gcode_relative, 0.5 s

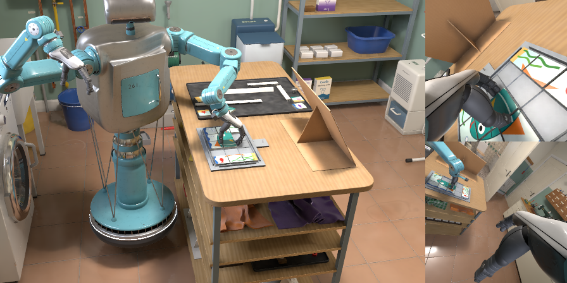R 361 -400 362, 0 0 -100, 92 38 0, 96, tips 15 -12 123, 21 106 124, 4 106 125. L 572 144 28, -7 -13 -99, -51 -85 15, 54, tips 15 -11 124, 24 -81 125, 7 -81 125. Base. Camera 1771 -1065 1050, -63 58 -52, 67 74 2

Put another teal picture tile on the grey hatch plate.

T2 G91 G1 X-10.4 Y39.3 Z21.6 A0.6 B-0.2 C0.6 S67.8
T2 M100 (thumb) 0.0 4.6 0.0
T2 M100 (index) 0.0 -6.3 0.0
T2 M100 (middle) 0.0 -6.2 0.0
